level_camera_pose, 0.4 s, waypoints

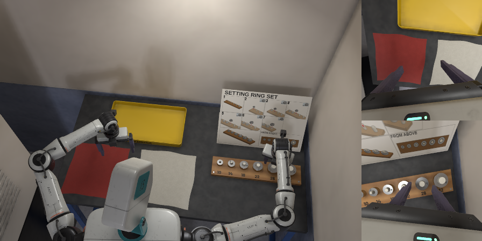R 411 1651 809, 9 98 16, 90 -1 -43, 70. L -320 1583 849, 0 100 0, 99 0 11, 128. Base. Camera 1739, -1 84 54, 100 2 0
R603913452509598516590499457070 L420896462500600500599500511128 B500500500

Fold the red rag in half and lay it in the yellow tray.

R565913455502599513600499494070 L414902467500600500593500536128
